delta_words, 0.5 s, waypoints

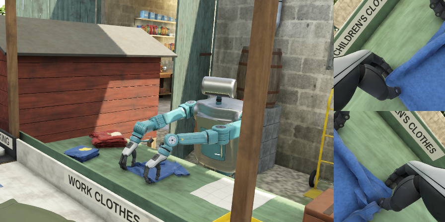R -167 702 1782, 4 100 5, -67 7 -74, 36, tips 15 22 124, 21 73 125, 4 73 125. L -29 702 1626, 6 100 4, 81 -7 59, 36, tips 15 -22 124, 21 -73 125, 4 -73 125. Base. Camera 718, 1 20 98, 100 -6 0

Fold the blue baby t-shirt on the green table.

R right 2 down 2 away 2 tipaway 1 tipright 1 close 35t502522495i499483496m500490498 L right 2 down 2 away 2 tipaway 1 tipright 1 close 32t502479495i499516496m500510498 B500500500
